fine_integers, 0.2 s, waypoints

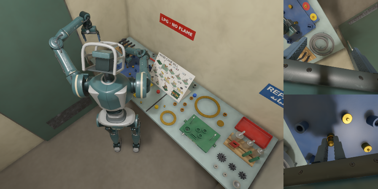R 575 -37 919, 1 0 -100, -67 -74 -1, 15. L 503 221 1285, 0 0 -100, 0 100 0, 110. Base. Camera -629 -253 2153, 56 3 -83, 3 -100 -2
57453,-3697,91874,-29233,11255,-167,1500,50311,22060,128539,-9,31410,8,11000,0,0,0

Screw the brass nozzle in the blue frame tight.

57277,-3581,91880,-25473,18209,-79,1010,50278,22069,128557,-8,31406,6,11000,-2,1,2
